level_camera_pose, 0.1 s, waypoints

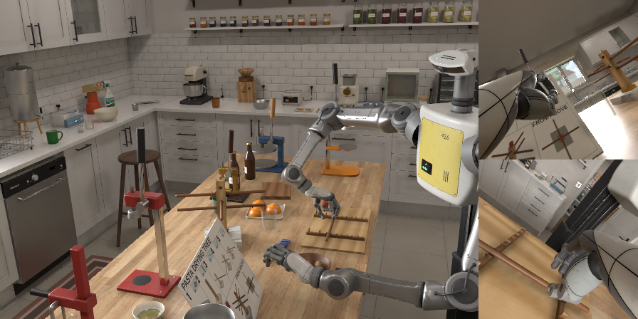R 343 862 1875, 21 98 -6, 93 -22 -30, 26, tips 15 30 134, 26 71 135, 7 72 135, -11 43 71. L 87 828 1396, -66 57 49, 52 81 -25, 0, tips 27 -88 110, 25 -98 118, 5 -91 120, -14 -84 114. Base. Camera 942, -1 31 95, 100 4 0
R586715719521598494593478470026t500500500i500500500m500500500r500500500 L522707599434557549552581475000t500500500i500500500m500500500r500500500 B500500500

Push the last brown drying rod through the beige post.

R587721718521598494593478470020t500504499i500498500m500498499r500500501 L522707599434558548552581474000t500498498i500504499
